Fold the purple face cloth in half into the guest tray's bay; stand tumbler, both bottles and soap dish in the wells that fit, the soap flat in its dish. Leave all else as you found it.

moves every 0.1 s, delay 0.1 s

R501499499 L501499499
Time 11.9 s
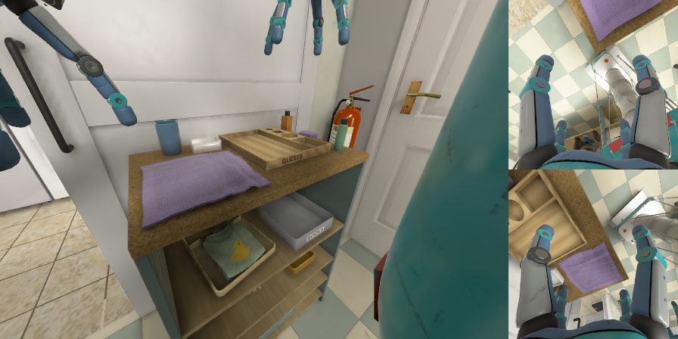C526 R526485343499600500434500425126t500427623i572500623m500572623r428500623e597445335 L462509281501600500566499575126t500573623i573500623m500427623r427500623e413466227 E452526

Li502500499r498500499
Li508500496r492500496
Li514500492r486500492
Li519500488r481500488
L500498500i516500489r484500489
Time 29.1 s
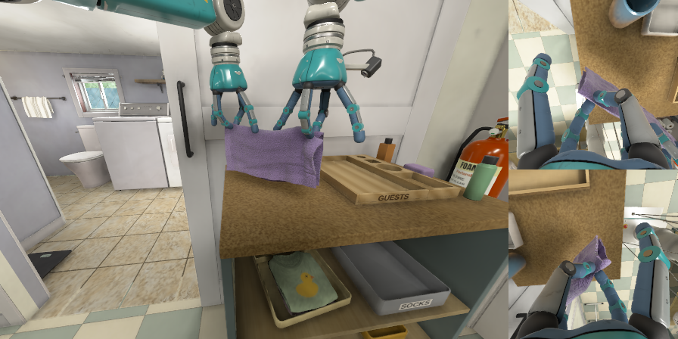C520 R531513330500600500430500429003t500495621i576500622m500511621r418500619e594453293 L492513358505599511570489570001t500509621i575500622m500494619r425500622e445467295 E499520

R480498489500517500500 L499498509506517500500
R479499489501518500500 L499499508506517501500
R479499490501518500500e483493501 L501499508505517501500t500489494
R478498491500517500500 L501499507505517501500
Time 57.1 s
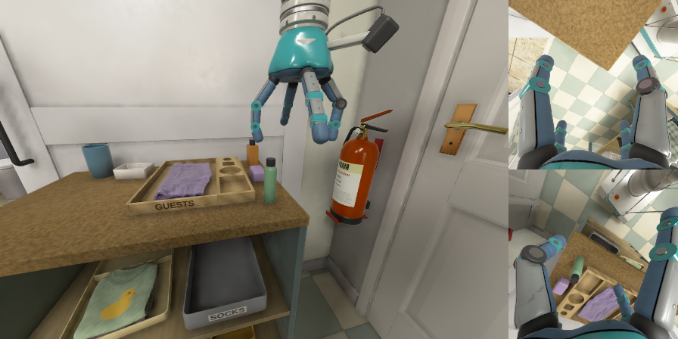C520 R521512317500600500400500497098t500444623i596500608m500556623r404500608e587445295 L368511298500600500600500503126t500573623i573500623m500427623r427500623e361456228 E499520

B496498484
L500501504 B501498480
L500500502 B503498472
B506497463
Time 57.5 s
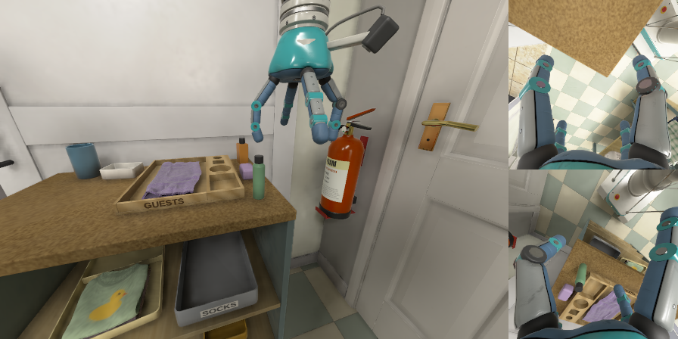C520 R521512317500600499400500497098t500444623i596500608m500556623r404500608e587445292 L368511298500600499600500503126t500573623i573500623m500427623r427500623e361456223 E499520

R501498498 L501498498 B508495454
L502500503 B508495446
R501500501 B509494438
R500498498 B511492434
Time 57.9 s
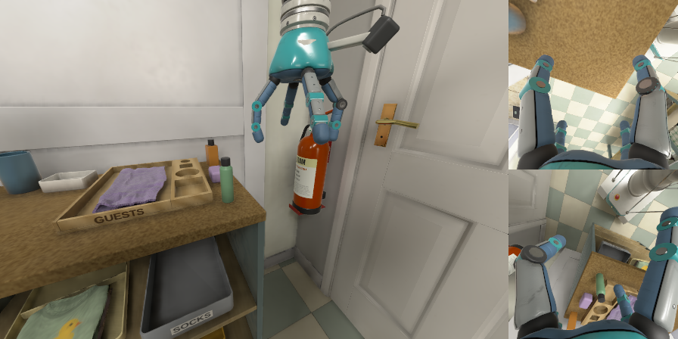C520 R521512317500600499400500497098t500444623i596500608m500556623r404500608e586445293 L369511299500600499600500503126t500573623i573500623m500427623r427500623e361456222 E499520

B511489435
B512488433
R500498499 L500499499500501500500 B512485433
B513483438
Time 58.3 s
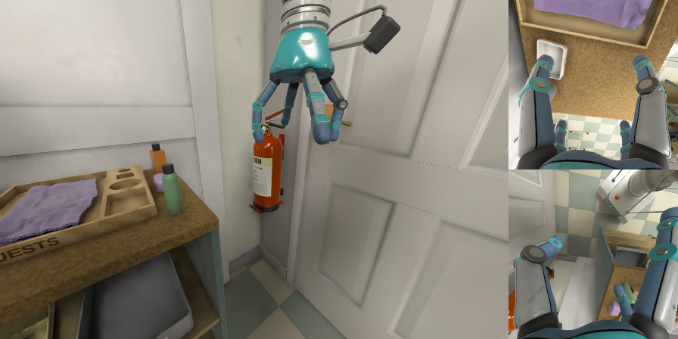C520 R521512317500600500400500497098t500444623i596500608m500556623r404500608e585446294 L369511299500600500600500503126t500573623i573500623m500427623r427500623e361457221 E499520

B512481448
B511479457
B510476468
B508475478
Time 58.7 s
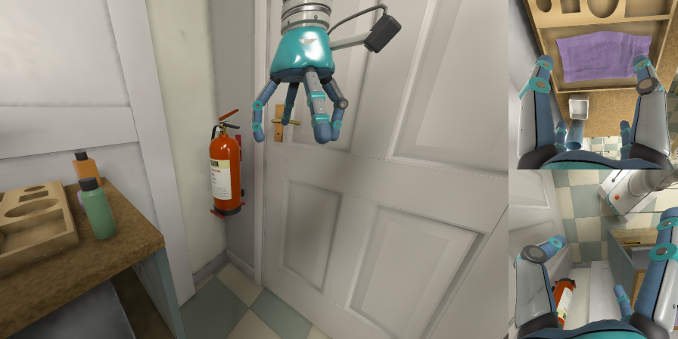C520 R521512317500600500400500497098t500444623i596500608m500556623r404500608e587445293 L369511299500600499600500503126t500573623i573500623m500427623r427500623e361457223 E499520

L500499499 B505473488
B503472497
R498497497 L499498495501499500500 B501472500
hold
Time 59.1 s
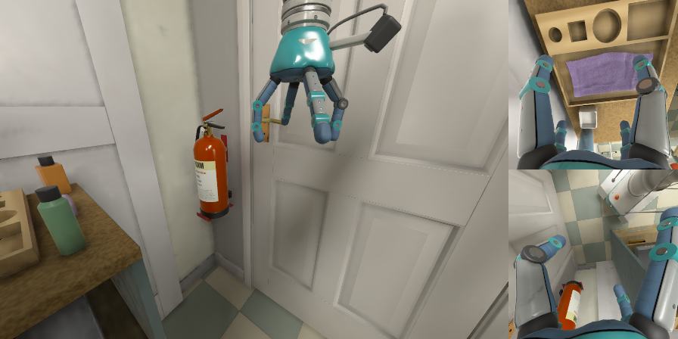C520 R521512316500600499400500497098t500444623i596500608m500556623r404500608e588445291 L369511298500600499600500503126t500573623i573500623m500427623r427500623e362456226 E499520

R500499499
hold
hold
hold
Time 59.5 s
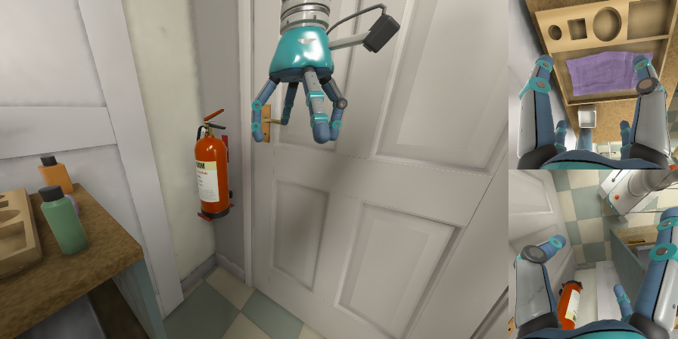C520 R521512317500600499400500497098t500444623i596500608m500556623r404500608e588445292 L369511298500600500600500503126t500573623i573500623m500427623r427500623e361456226 E499520

hold
L500498499
hold
hold
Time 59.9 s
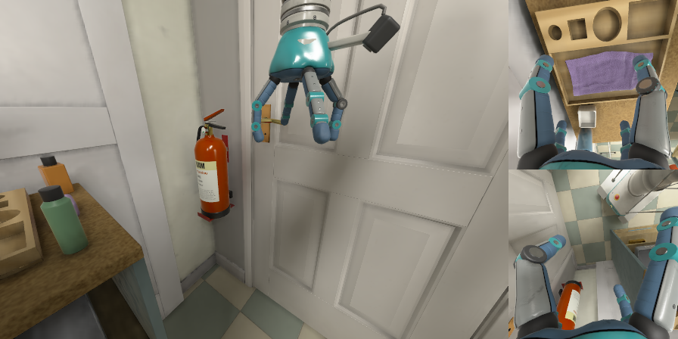C520 R521512317500600499400500497098t500444623i596500608m500556623r404500608e588445292 L369511298500600500600500503126t500573623i573500623m500427623r427500623e361456226 E499520

B500500500 E502500
E518500
E547500
L501498499 E582500
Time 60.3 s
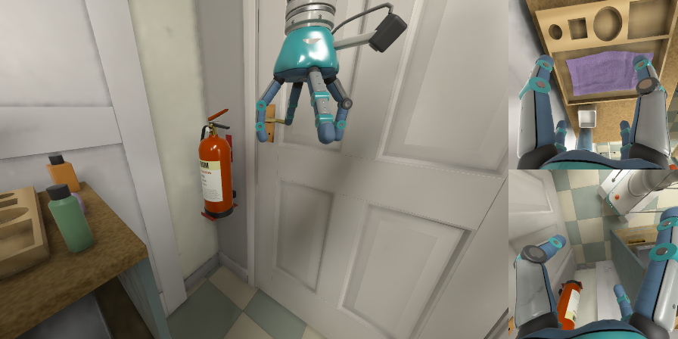C520 R524512316500600499400500501098t500444623i596500608m500556623r404500608e590445288 L371511303500600500600500500126t500573623i573500623m500427623r427500623e362456231 E501520

R501498498 L501498500 E610500
E624500
E619500
L500499499 E597500
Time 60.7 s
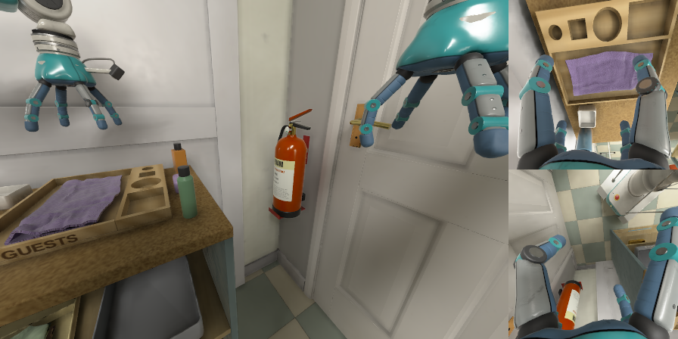C520 R561512299499600500410500544098t500444623i596500608m500556623r404500608e609445245 L418511354500600500590500456126t500573623i573500623m500427623r427500623e378456294 E527520

E563500
L499499499
hold
R499499500 L498499499
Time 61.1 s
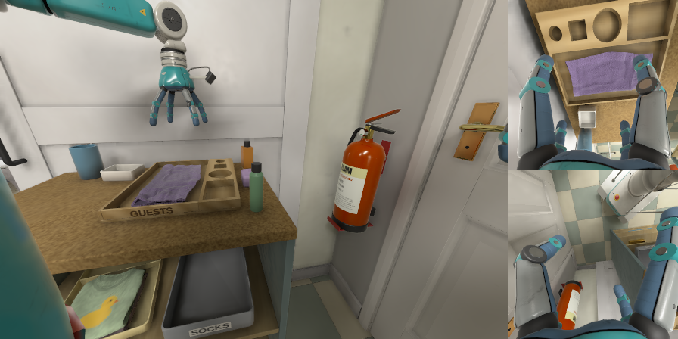C520 R579512281499600500426500567098t500444623i596500608m500556623r404500608e610445217 L457511373500600500575500433126t500573623i573500623m500427623r427500623e401456326 E543520

hold
R499499500 L498498499
hold
L498498499t500496500i497500500m500504500r504500500
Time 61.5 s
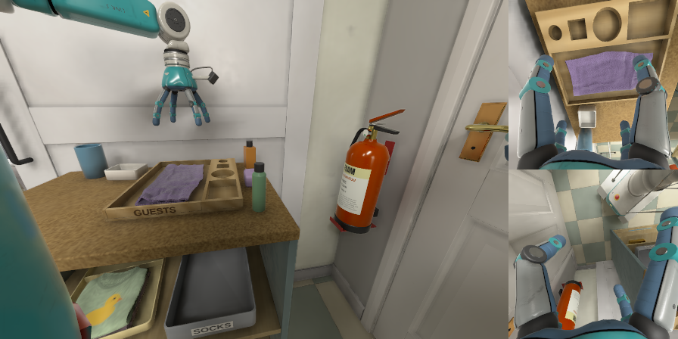C520 R579512281499600500426500568098t500444623i596500608m500556623r404500608e610445216 L457511373500600500574500433126t500573623i573500623m500427623r427500623e401456326 E543520

L492498500500497500500t500488500i488500500m500512500r513500500
L483497500500492500500t500488500i488500500m500512500
L471503501500487500500t500492500i494500500m500506500r506500500
L461511502500484500500t500495501i491500502m500509502r509500502
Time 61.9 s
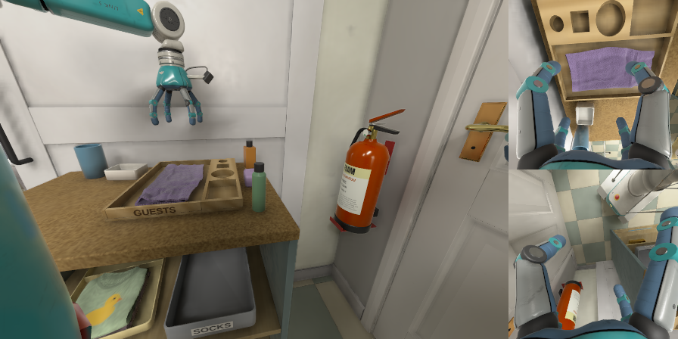C520 R579512281499600500426500568098t500444623i596500608m500556623r404500608e610445216 L452511374500600500579500439110t500561623i562500624m500438623r438500623e400455325 E543520

L456517502500482500500t500504500i498500500m500502500r502500500
L456519502500481500500t500501500
L457519503500481500500t500500499
L457519503500481500500t500494500i492500500m500508500r509500500
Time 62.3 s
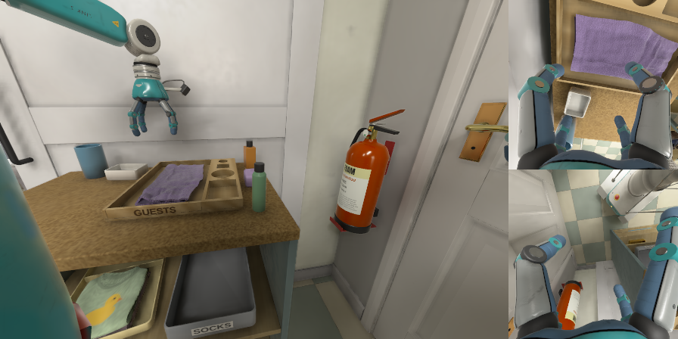C520 R579512281499600500426500568098t500444623i596500608m500556623r404500608e610445216 L434519375500600500593500462107t500562624i559500624m500441624r442500624e394452317 E543520

L456520502501481500500t500482500i474500499m500526499r527500499
L456521502501482500500t500499500i501500500m500499500r499500500
L460520502500483500500
L464520502500485500500i515500499m500485499
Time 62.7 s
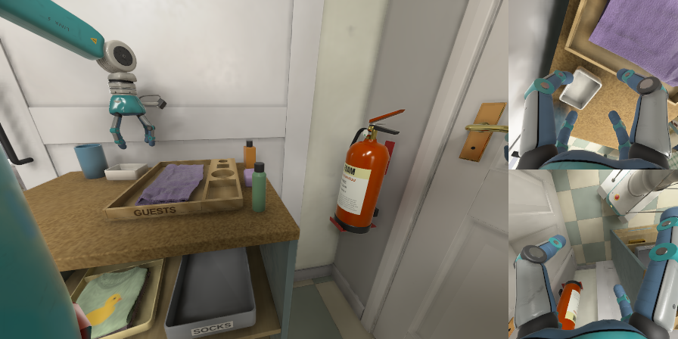C520 R579512281499600500426500568098t500444623i596500608m500556623r404500608e610445216 L415528376500600500599500489086t500552624i547500624m500453624r453500624e391449312 E543520

L474519501500489500500
L483516500500493500500
L492509500500496500500
hold
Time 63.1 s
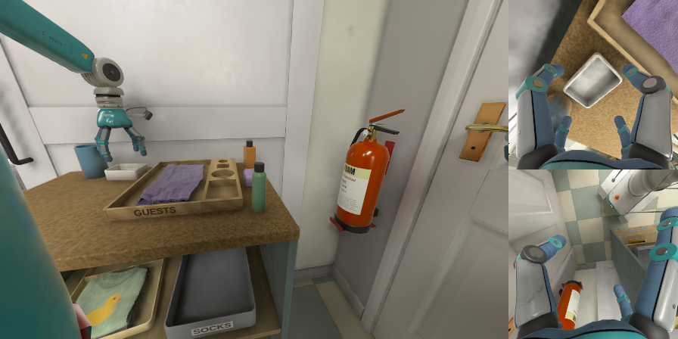C520 R579512281499600500426500568098t500444623i596500608m500556623r404500608e610445216 L405536377500600500600500504104t500558623i559500623m500441623r442500623e391450313 E543520

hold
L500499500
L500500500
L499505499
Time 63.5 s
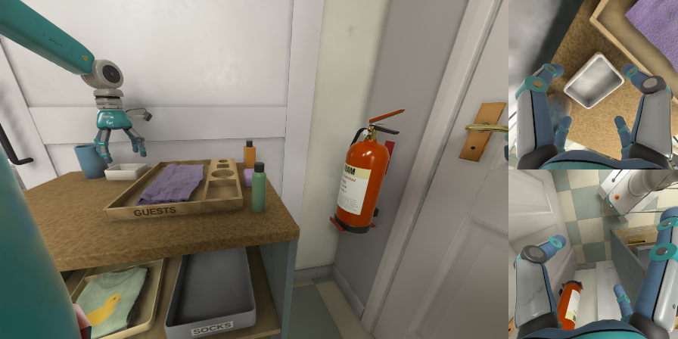C520 R579512281499600500426500568098t500444623i596500608m500556623r404500608e610445216 L405536377500600500600500505104t500558623i559500623m500441623r442500623e391450313 E543520

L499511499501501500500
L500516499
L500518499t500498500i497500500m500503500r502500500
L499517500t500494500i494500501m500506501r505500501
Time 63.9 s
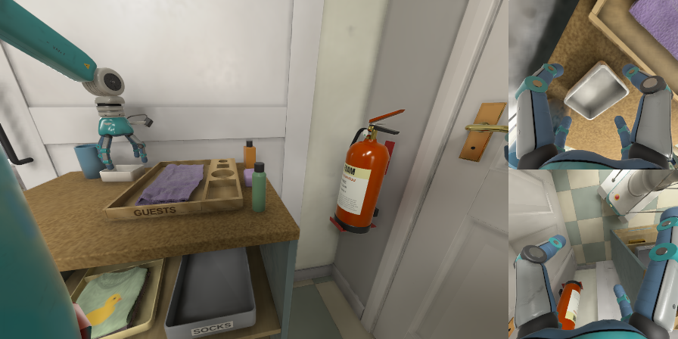C520 R579512281499600500426500568098t500444623i596500608m500556623r404500608e610445216 L405542377500600501600500504104t500558623i559500623m500441623r442500623e392451314 E543520

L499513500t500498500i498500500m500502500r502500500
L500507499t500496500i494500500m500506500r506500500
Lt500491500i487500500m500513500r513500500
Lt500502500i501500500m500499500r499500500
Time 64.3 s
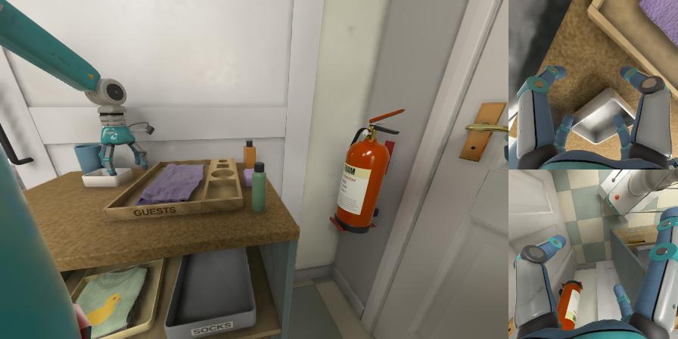C520 R579512281499600500426500568098t500444623i596500608m500556623r404500608e610445216 L405547377500600501600500504095t500554623i554500623m500446623r446500624e392454316 E543520

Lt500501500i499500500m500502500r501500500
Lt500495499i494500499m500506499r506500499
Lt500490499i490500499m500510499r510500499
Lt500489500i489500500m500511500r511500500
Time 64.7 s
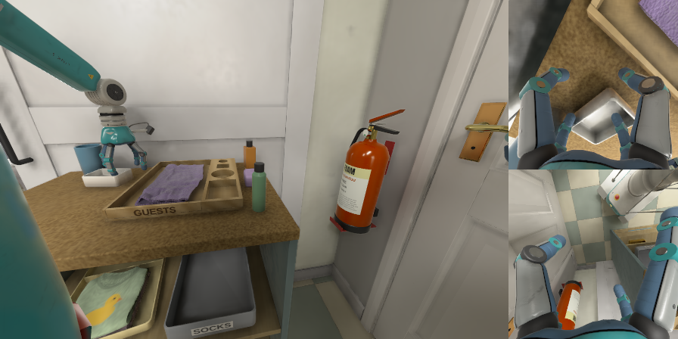C520 R579512281499600500426500568098t500444623i596500608m500556623r404500608e610445216 L405547377500600501600500504084t500550623i548500623m500452623r452500623e392454316 E543520

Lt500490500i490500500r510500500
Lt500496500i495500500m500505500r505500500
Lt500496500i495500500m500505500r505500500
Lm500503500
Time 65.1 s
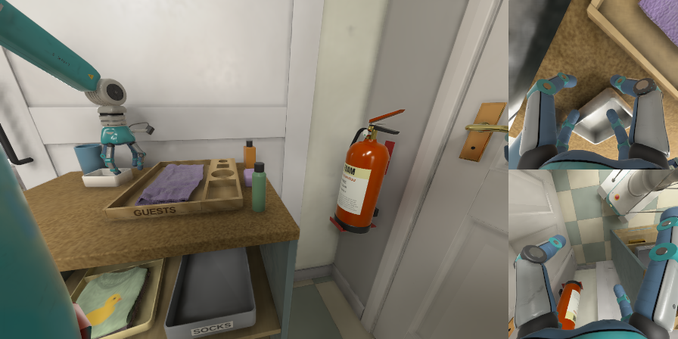C520 R579512281499600500426500568098t500444623i596500608m500556623r404500608e610445216 L405547377500600501600500504065t500540623i538500623m500461623r462500623e392454316 E543520

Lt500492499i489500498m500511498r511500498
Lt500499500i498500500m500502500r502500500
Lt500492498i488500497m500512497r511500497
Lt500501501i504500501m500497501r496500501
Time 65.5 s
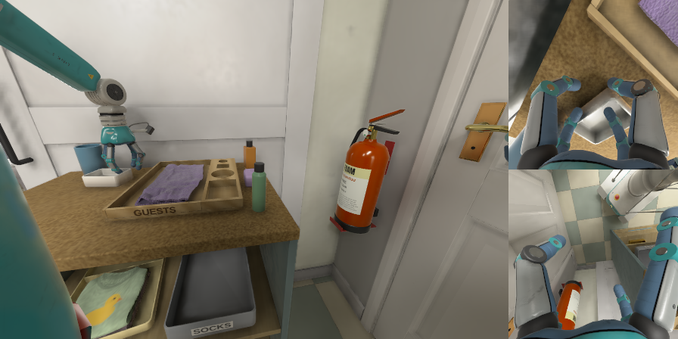C520 R579512281499600500426500568098t500444623i596500608m500556623r404500608e610445216 L405547377500600501600500504054t500535623i532500622m500467622r468500623e392454316 E543520

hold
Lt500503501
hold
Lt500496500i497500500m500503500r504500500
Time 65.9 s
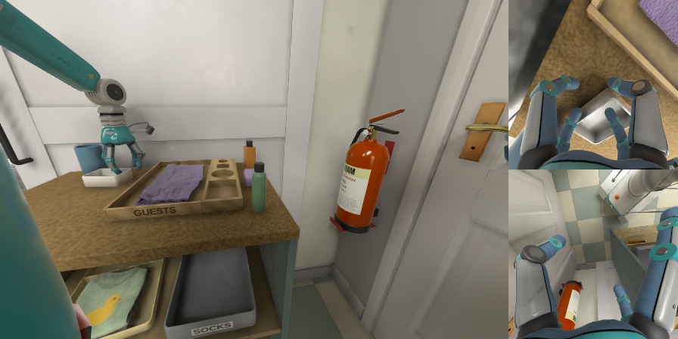C520 R579512281499600500426500568098t500444623i596500608m500556623r404500608e610445216 L405547377500600501600500504056t500535623i535500623m500466623r465500623e392454316 E543520

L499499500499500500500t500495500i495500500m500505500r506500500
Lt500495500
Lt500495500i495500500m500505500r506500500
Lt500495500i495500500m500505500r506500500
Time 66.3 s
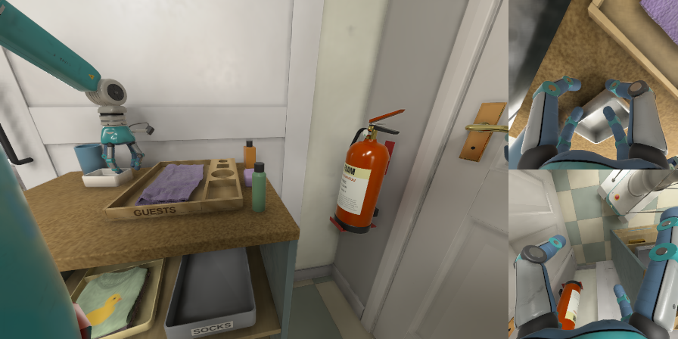C520 R579512281499600500426500568098t500444623i596500608m500556623r404500608e610445216 L405547377500600500600500504048t500531623i531500623m500469623r470500623e393454317 E543520

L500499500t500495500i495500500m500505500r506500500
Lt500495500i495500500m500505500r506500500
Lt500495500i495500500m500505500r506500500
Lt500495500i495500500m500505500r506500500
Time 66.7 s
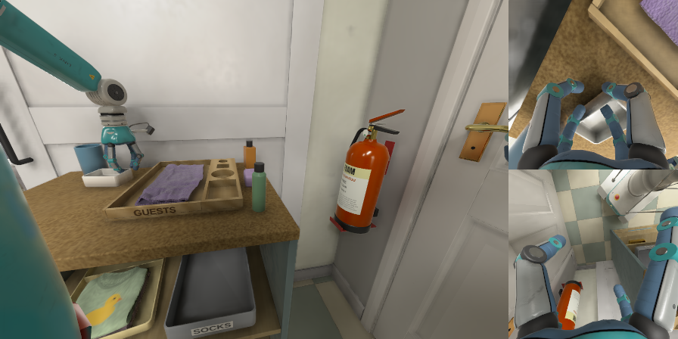C520 R579512281499600500426500568098t500444623i596500608m500556623r404500608e610445216 L405547377500600500600500504036t500525623i526500623m500475623r476500623e393454317 E543520

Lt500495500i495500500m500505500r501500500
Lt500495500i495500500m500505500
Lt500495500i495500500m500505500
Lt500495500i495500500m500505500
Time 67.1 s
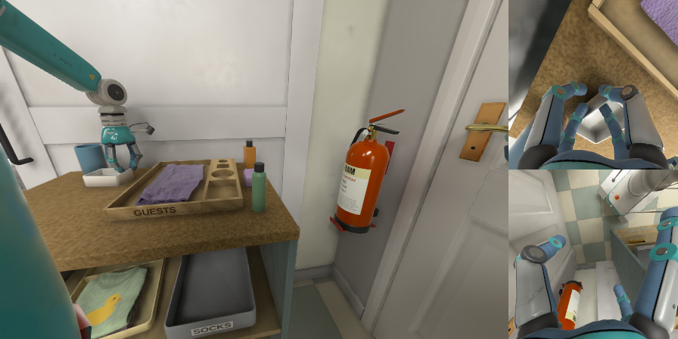C520 R579512281499600500426500568098t500444623i596500608m500556623r404500608e610445216 L405547377500600500600500504025t500519623i520500623m500480623r479500624e393454317 E543520

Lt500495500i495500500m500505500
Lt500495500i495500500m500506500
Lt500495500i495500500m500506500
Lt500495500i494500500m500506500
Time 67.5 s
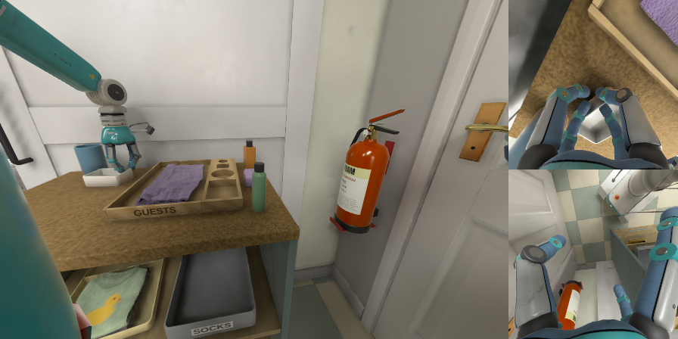C520 R579512281499600500426500568098t500444623i596500608m500556623r404500608e610445216 L405547377500600500600500504014t500513623i515500623m500486624r478500624e393454317 E543520

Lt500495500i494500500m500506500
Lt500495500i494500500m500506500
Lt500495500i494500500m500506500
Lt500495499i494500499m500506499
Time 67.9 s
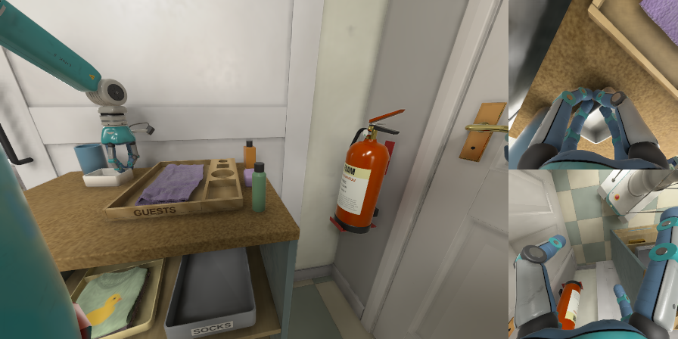C520 R579512281499600500426500568098t500444623i596500608m500556623r404500608e610445216 L405547377500600500600500504002t500507624i509500624m500492624r478500624e393454317 E543520

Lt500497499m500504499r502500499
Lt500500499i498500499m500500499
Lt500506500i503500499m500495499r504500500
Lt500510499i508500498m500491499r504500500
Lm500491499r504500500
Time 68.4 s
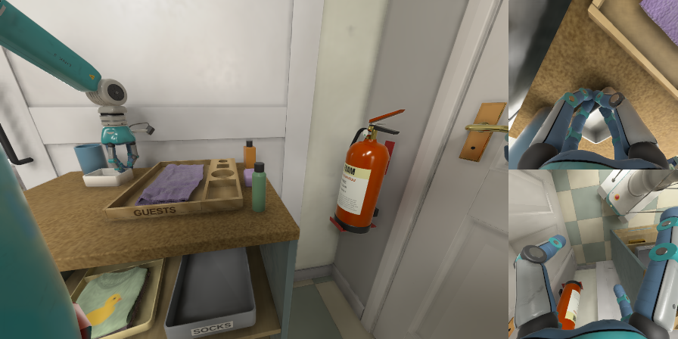C520 R579512281499600500426500568098t500444623i596500608m500556623r404500608e610445216 L405547377500600500600500504001t500507624i509500625m500492624r479500623e393454317 E543520

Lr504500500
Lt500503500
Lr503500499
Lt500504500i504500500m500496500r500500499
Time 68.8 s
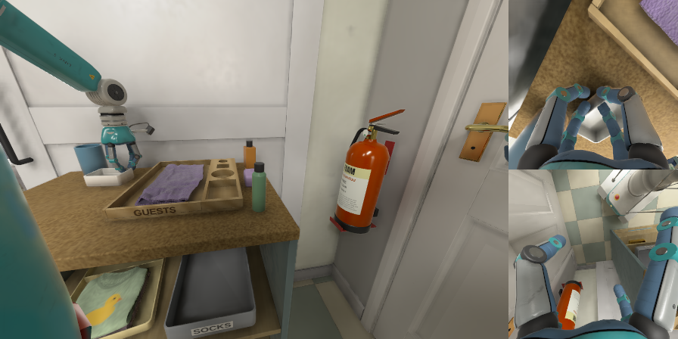C520 R579512281499600500426500568098t500444623i596500608m500556623r404500608e610445216 L405547377500600500600500504018t500516623i516500623m500484623r483500624e393454317 E543520

L500495499t500512500i512500500m500488500r489500499
L500490499t500522500i520500500m500480500r478500499
L500488499t500528499i526500500m500474500r471500499
L500488500t500527500i529500500m500471500r470500500
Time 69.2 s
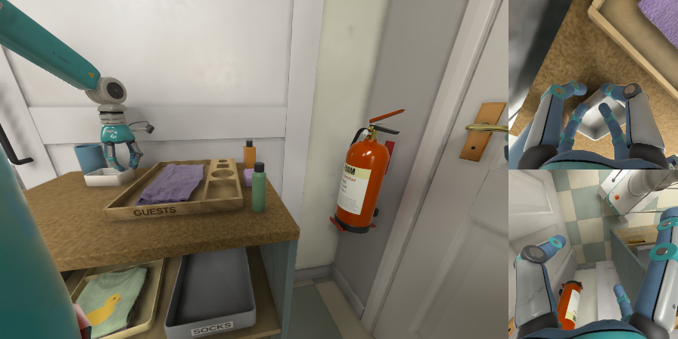C520 R579512281499600500426500568098t500444623i596500608m500556623r404500608e610445216 L405545377500600500600500504038t500527623i525500623m500475623r476500623e392453316 E543520

L499488500t500526500i529500500m500471500r471500500
L499488499r480500500
L499489496r489500500
L498490495
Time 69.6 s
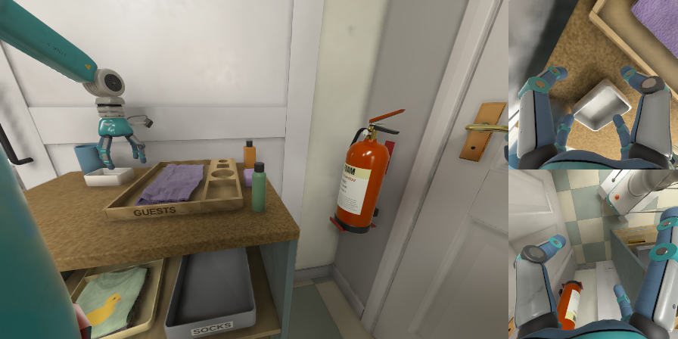C520 R579512281499600500426500568098t500444623i596500608m500556623r404500608e610445216 L405541377500600500600500504101t500558623i556500624m500444624r443500623e392452314 E543520

L496491494
L496493492
L496495490500499501500
L495497490e495497491
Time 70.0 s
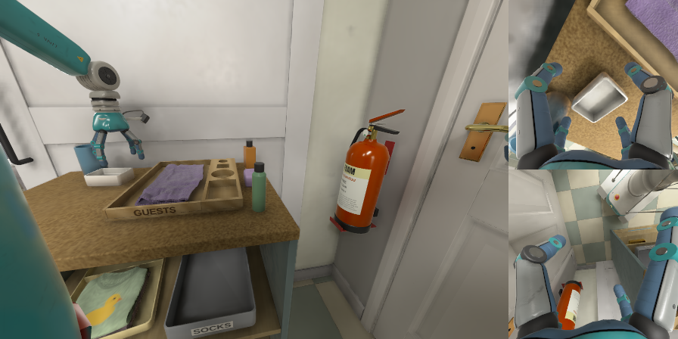C520 R579512281499600500426500568098t500444623i596500608m500556623r404500608e610445216 L404537374500600500600500504109t500562623i561500623m500439623r439500623e391449311 E543520

L495498490
L495499490
L495499490
L495499490
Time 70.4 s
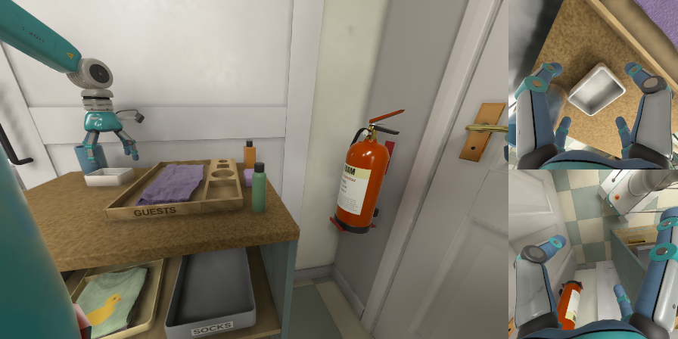C520 R579512281499600500426500568098t500444623i596500608m500556623r404500608e610445216 L402537370499600500600501505109t500562623i561500623m500439623r439500623e389448308 E543520

L495499490
L495499491
L497499494
L499499497
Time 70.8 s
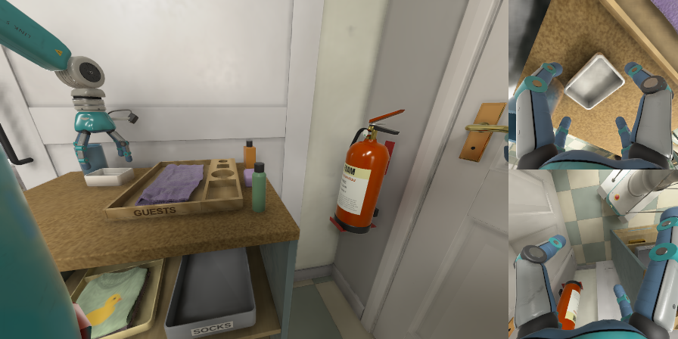C520 R579512281499600500426500568098t500444623i596500608m500556623r404500608e610445216 L400537366499600500600501505109t500562623i561500623m500439623r439500623e388446305 E543520

hold
hold
hold
hold
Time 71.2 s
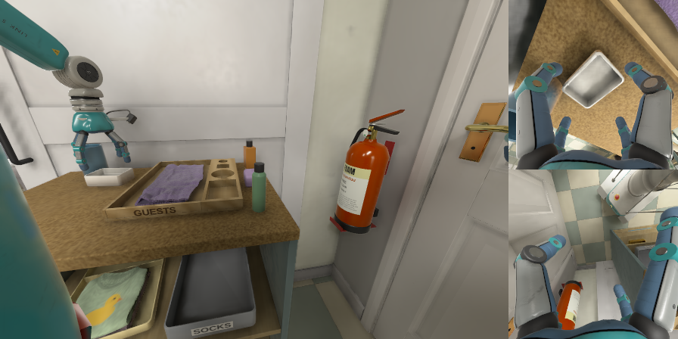C520 R579512281499600500426500568098t500444623i596500608m500556623r404500608e610445216 L399537365499600500600501505109t500562623i561500623m500439623r439500623e388445304 E543520

hold
hold
hold
hold
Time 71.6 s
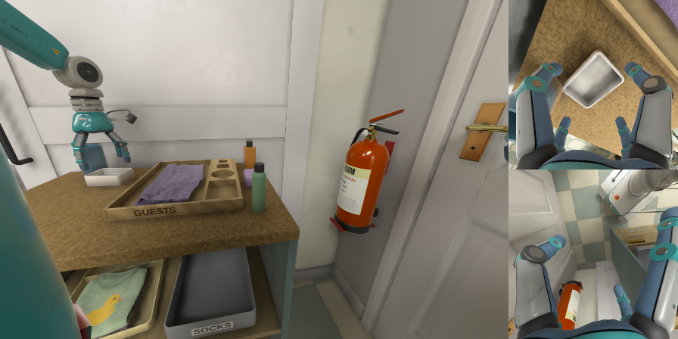C520 R579512281499600500426500568098t500444623i596500608m500556623r404500608e610445216 L399537365499600500600501505109t500562623i561500623m500439623r439500623e388445304 E543520

hold
L500505501500500499500t500498500i499500500m500501500r501500500
L500511502
L499516502
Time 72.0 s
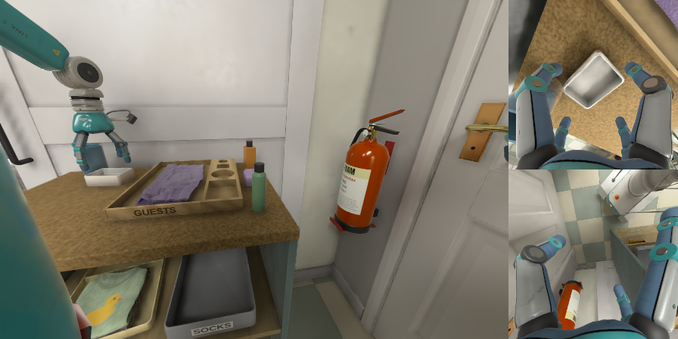C520 R579512281499600500426500568098t500444623i596500608m500556623r404500608e610445216 L400538366500600500600500505109t500561623i561500623m500439623r439500623e388446305 E543520

L499517501t500496500i496500500m500504500r504500500
L500515500i495500501m500505501r505500501
L500512500501500499500t500490501i485500501m500515501r515500501
L499506500t500500501i497500500m500503500r503500500
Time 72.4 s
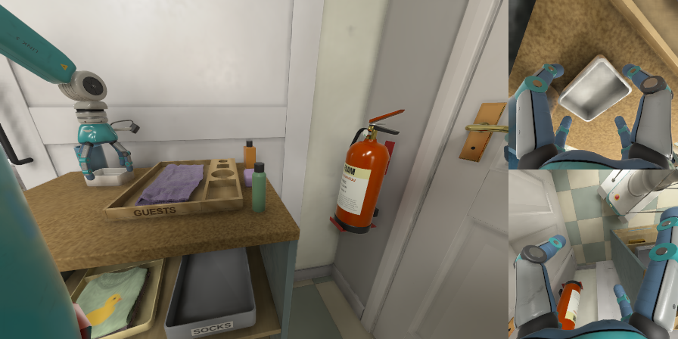C520 R579512281499600500426500568098t500444623i596500608m500556623r404500608e610445216 L400545366500600500600500505102t500558623i558500623m500442623r442500623e389448309 E543520

L500501499500500500500t500493501i487500500m500512500r513500500
L500499499t500502499i506500499m500496499r495500499
Lt500500499i498500499m500497499r502500499
Lt500503499i492500499r507500499
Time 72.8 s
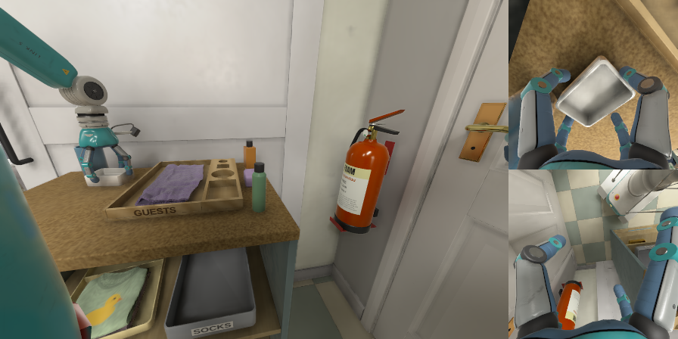C520 R579512281499600500426500568098t500444623i596500608m500556623r404500608e610445216 L400547366501600500600499505093t500554624i548500624m500448624r452500624e389449309 E543520

Lr511500500
Lt500502500i488500500r512500500
Lt500491500i496500500m500507501r504500500
Lt500482500i487500498m500520500r513500498
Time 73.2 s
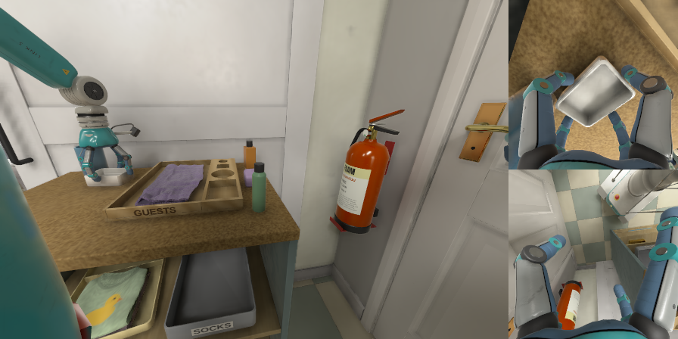C520 R579512281499600500426500568098t500444623i596500608m500556623r404500608e610445216 L400547366500600500600500505099t500557623i542500623m500445623r458500623e389449309 E543520

Lt500490500i500500501m500507500r501500500
Lt500495500i495500499r506500499
Lt500488499i485500497m500517499r516500497
Lt500480498i474500492m500529496r526500492
